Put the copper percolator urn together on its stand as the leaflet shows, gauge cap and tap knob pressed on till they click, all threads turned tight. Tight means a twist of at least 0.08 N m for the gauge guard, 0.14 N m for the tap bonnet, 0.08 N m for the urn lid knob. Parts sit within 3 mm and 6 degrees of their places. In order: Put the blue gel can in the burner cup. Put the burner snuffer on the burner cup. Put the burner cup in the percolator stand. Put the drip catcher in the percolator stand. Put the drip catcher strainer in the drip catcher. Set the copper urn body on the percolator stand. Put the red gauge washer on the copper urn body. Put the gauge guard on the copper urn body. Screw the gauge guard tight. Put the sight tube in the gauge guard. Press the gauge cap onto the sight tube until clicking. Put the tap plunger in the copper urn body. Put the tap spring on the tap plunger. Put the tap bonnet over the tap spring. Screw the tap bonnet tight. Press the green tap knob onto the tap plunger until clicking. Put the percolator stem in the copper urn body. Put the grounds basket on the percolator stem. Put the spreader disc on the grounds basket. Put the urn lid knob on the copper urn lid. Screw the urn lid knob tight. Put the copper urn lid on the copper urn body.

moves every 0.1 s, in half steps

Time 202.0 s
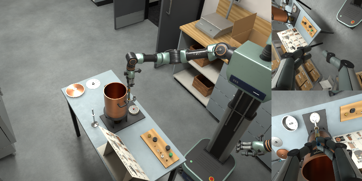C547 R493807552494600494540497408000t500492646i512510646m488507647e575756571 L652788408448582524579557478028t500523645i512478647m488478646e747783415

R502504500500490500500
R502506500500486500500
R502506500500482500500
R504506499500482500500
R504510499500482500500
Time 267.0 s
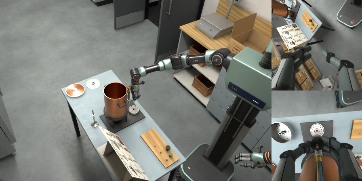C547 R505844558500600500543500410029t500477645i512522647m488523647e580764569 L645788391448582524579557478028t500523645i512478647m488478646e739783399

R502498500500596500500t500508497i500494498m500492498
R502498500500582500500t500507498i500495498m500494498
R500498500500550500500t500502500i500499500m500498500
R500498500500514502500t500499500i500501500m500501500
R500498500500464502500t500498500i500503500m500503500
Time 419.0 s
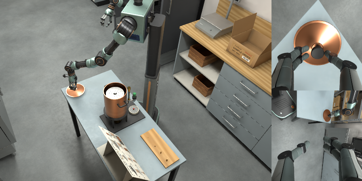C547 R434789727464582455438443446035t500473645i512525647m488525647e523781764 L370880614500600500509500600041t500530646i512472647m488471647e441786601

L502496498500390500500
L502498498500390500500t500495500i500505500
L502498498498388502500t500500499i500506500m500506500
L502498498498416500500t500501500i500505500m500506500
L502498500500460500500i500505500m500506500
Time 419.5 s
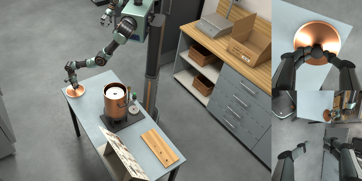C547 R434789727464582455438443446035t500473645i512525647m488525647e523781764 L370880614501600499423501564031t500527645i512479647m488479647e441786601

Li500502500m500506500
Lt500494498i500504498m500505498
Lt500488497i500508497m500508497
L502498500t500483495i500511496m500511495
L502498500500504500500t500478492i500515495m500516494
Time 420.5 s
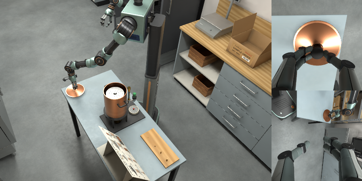C547 R434789727464582455438443446035t500473645i512525647m488525647e523781764 L370880614500600500460501592025t500524645i512482646m488482647e440786601

L502500502500604500500
L502500502500606500500
L504502499502608500500
L504502499502606498500
L504502499500604498500
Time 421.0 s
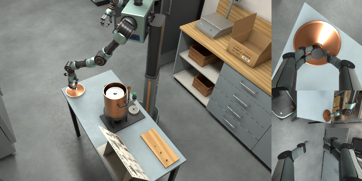C547 R434789727464582455438443446035t500473645i512525647m488525647e523781763 L370880615500600500554500584025t500524645i512482646m488482647e439786602

L504502499500604500500
L504502497502608500500
L504502497502606498500
L504502497500606498500
L504502497500604500500
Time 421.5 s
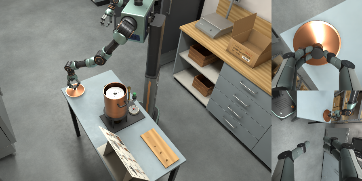C547 R434789727464582455438443446035t500473645i512525647m488525647e523781763 L370880615500600500599500511025t500524645i512482646m488482646e439785602

L503502495500604500500
L503502495500606498500
L503502495500608498500
L503502495500604500500
L503502495500604500500
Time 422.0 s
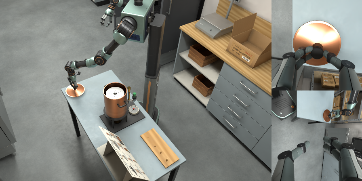C547 R434789727464582455438443446035t500473645i512525647m488525647e523781763 L370880615500600500557500418025t500525645i512482646m488482646e440786602

L501502496500606500500
L501502496500604498500
L501502494498604500500
L501502496498606500500
L501502496500606500500i500517493
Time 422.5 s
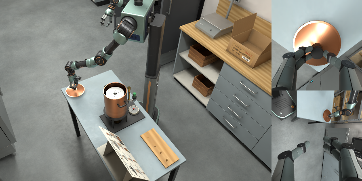C547 R434789727464582455438443446035t500473645i512525647m488525647e523781763 L370880615500600500462500407025t500524645i512482646m488482646e440786602

L501502496500606500500
L503502495500608500500
L504502497500594498500
L504502497500570500500
L504502497498540500500
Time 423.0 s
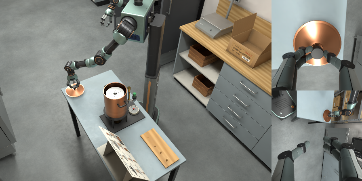C547 R434789727464582455438443446035t500473645i512525647m488525647e523781763 L370880615500600500406501467025t500524645i512482646m488482646e439785602

L503502495498518500500
hold
hold
L503482495
L503462492
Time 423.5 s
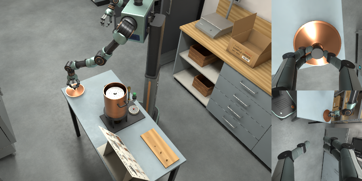C547 R434789727464582455438443446035t500473645i512525647m488525647e523781763 L370879615501600499403501474025t500524645i512482646m488482647e440786601

L497444478500494502500
L496434460500488502500
L496430442500484502500
L495434434502484502500
L492438432502484500500
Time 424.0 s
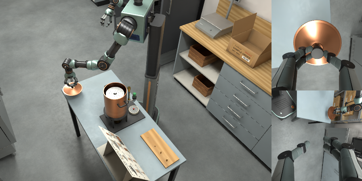C547 R434789727464582455439443446035t500473645i512525647m488525647e523781764 L369863603499600500407499464025t500524645i512482646m488482647e447790590

L492440432500484500500
L494450446500488500500
L498462460500490500500
L501478480
hold
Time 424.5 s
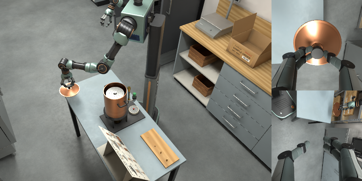C547 R434789726464582455438443446035t500473645i512525647m488525647e523781764 L367853591499600500411499455025t500524645i512482646m488482647e447788580

hold
hold
L502496500
hold
hold
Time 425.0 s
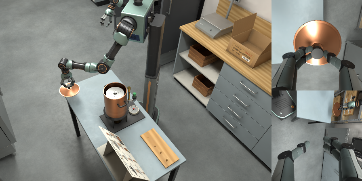C547 R434789726464582455438443446035t500473645i512525647m488525647e523781764 L367852591499600500411499455025t500524645i512482646m488482647e446788580

B499497503
B497489510
B494478520
B491468529
B489459537
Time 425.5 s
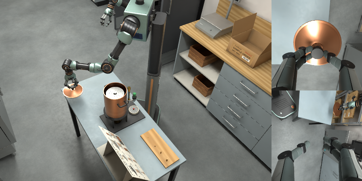C547 R434789729467582453442443441035t500473645i512525647m488525647e522781771 L377853589499600500414500449025t500524645i512482646m488482647e455788583

B487450545
B486444551
B485439555
B485437557
B484435560
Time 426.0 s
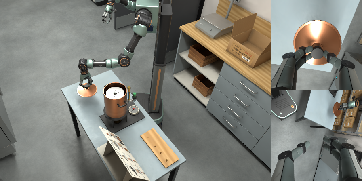C547 R436789740477582447455443431035t500473645i512525647m488525647e513781797 L407852591499600500426499433025t500524645i512482646m488482647e483788600

B484435560
B485439556
B486445550
B488451545
B489459538
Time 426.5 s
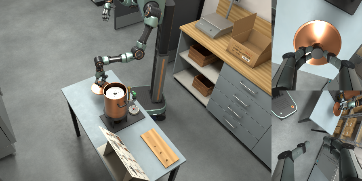C547 R434789751488582444469443424035t500473645i512525647m488525647e499782821 L435852599499600499440499420025t500524645i512482646m488482647e509788623

B492468529
B494479519
B497490510
hold
hold
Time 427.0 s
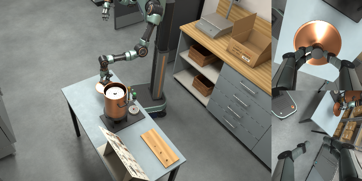C547 R434789753490582443473443423035t500473645i512525647m488525647e493782828 L442852601499600500444499417025t500524645i512482646m488482647e516788631

hold
hold
hold
hold
hold
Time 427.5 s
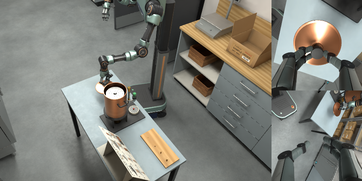C547 R434789753490582443473443422035t500473645i512525647m488525647e493781828 L442852601499600500444499417025t500524645i512482646m488482647e517788631

hold
L494470487500496500500
L487438478500490502500
L481412468500486502500
L479402469500484500500
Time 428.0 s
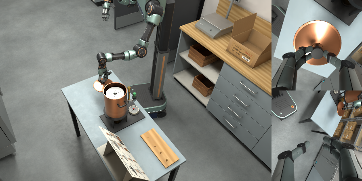C547 R434789752490582443473443422035t500473645i512525647m488525647e493781828 L439839596499600500451499413025t500524645i512482646m488482647e514785627

L477394463500482500500
L479396463500482502500
L480398460500482502500
L482400458500484500500
L481398452500482500500
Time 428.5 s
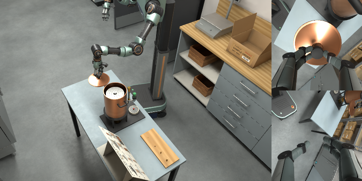C547 R434789752490582443473443422035t500473645i512525647m488525647e493781828 L433815586498600500464499407025t500524645i512482646m488482647e505774618

L484402446498482502500
L490408443498484502500
L497412438498484502500
L508416428499482504500
L524426426499482504500
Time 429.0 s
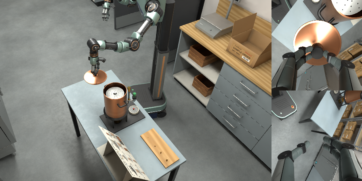C547 R434789752490582443473443422035t500473645i512525647m488525647e493781829 L431790567496600498482498402025t500524645i512482646m488482647e497758610

L544440423499484504500
L562454425500486502500
L577470429500486502500
L586482435500488502500
L591494441500488502500
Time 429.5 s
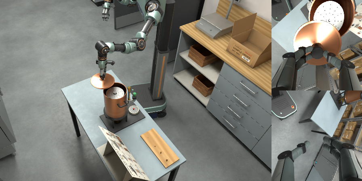C547 R434789752490582443473443422035t500473645i512525647m488525647e493781829 L449782547494600498495498400025t500524645i512482646m488482647e507749599

L595500444500488502500
L592506453500488500500
L587510457500488498500
L553518474503492492500
L523522489504496487500
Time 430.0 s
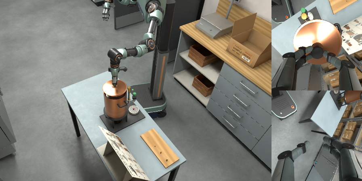C547 R434788752490582443473443422035t500473645i512525647m488525647e493781828 L469786535497600500504500400025t500524645i512482646m488482647e524747592

L500514500
L497502505499500496500
hold
hold
hold
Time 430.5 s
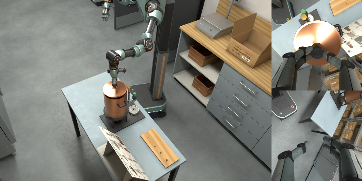C547 R434789752490582443473443422035t500473645i512525647m488525647e493781828 L468788535500600500505500400025t500524645i512482646m488482647e521747593

hold
L503494506
L503494508
hold
hold
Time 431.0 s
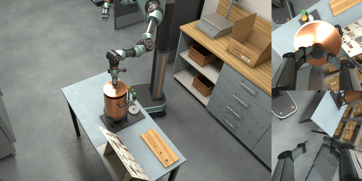C547 R434789752490582443473443422035t500473645i512525647m488525647e493781828 L469788536500600500505500400025t500524645i512482646m488482647e522747593

Li500516494m500519492
hold
hold
L501496504
L500500502
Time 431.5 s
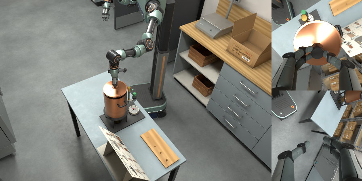C547 R434789752490582443473443422035t500473645i512525647m488525647e493781828 L469788535500600500505500400025t500524645i512482646m488482647e521747593

L502504502500500502500
L502506502
L502504502
L503504504
L503504504
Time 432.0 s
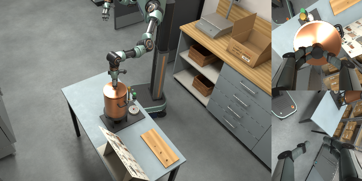C547 R434789752490582443473443422035t500473645i512525647m488525647e493781828 L469791535500600501505501400025t500524645i512482646m488482647e521748593

L503502504
L503502504
L503502504
L503500506
hold
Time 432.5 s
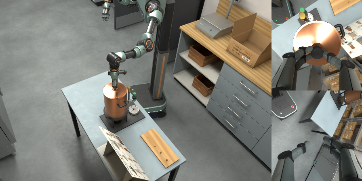C547 R434789752490582443473443422035t500473645i512525647m488525647e493781828 L469792535499600500505500400025t500524645i512482646m488482646e521748593

hold
Lt500478492i500515495m500518493
L503498504t500489497i500507498m500509497
Lt500501500i500500501m500500501
Lt500502500i500498500m500498500
Lt500502500i500497500m500497500
L502500502t500503499i500496499m500496499
Lt500506500i500490500m500489500
Lt500506500m500491500
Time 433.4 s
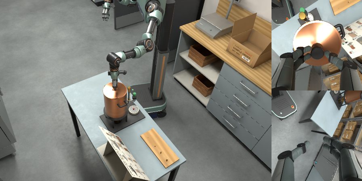C547 R434789752490582443473443422035t500473645i512525647m488525647e493781828 L469792535500600500505500400035t500530645i512477646m488477647e521749593

Lt500502500
Lt500499500
hold
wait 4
L503482504
L503458504
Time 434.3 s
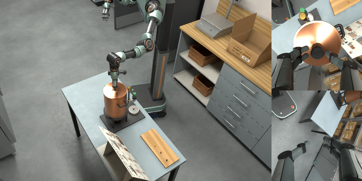C547 R434789752490582443473443422035t500473645i512525647m488525647e493781828 L469791535500600500505500400043t500531645i512471647m488470647e521748593

L502444502
L503446504
L503462504
L502482502
L502494502
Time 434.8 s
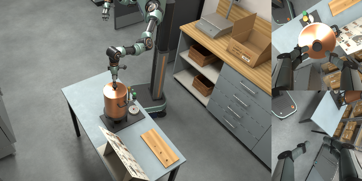C547 R434789752490582443473443422035t500473645i512525647m488525647e493781828 L469781535499600500505500400043t500531645i512471646m488470647e520744592

hold
hold
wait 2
L501498504
hold
hold
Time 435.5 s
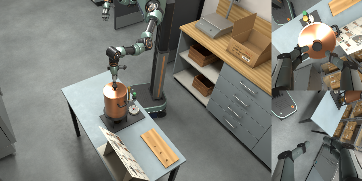C547 R434789752490582443473443422035t500473645i512525647m488525647e493781828 L469781535500600500505500400043t500531645i512471647m488470647e520745592

L501496506t500501501i500498500m500499500
L493494519501500504500t500508501i500491500m500492500
L483490539499500508500t500508500
L474486560497500510500
L466480575498500512500
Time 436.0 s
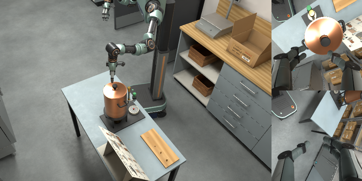C547 R434789752490582443473443422035t500473645i512525647m488525647e493781828 L463779544494600499504499400058t500539645i512463647m488463647e524747592

L463480580498500514500t500501500
L465482580498500514500
L472488562500500514500
L480490545500500512500
L491494523
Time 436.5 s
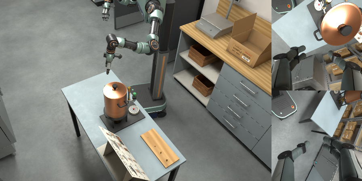C547 R434789752490582443473443422035t500473645i512525647m488525647e493781828 L455776560483598496505497400060t500539645i512462646m488463647e532750592

hold
hold
hold
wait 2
L504496501
L504496499
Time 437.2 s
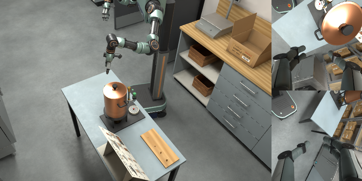C547 R434789752490582443473443422035t500473645i512525647m488525647e493781828 L455776560482598497505498400060t500539645i512462646m488463647e532750591

hold
hold
hold
hold
hold
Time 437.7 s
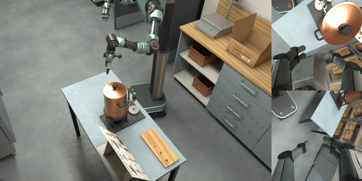C547 R434789752490582443473443422035t500473645i512525647m488525647e493781828 L455776560482598497505498400060t500539645i512462646m488463647e532750591

hold
hold
hold
hold
hold
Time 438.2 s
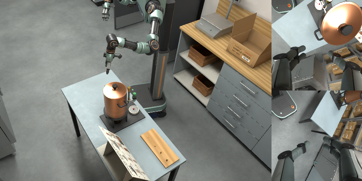C547 R434789752490582443473443422035t500473645i512525647m488525647e493781828 L455776560482598497505498400060t500539645i512462646m488463647e532750591

done
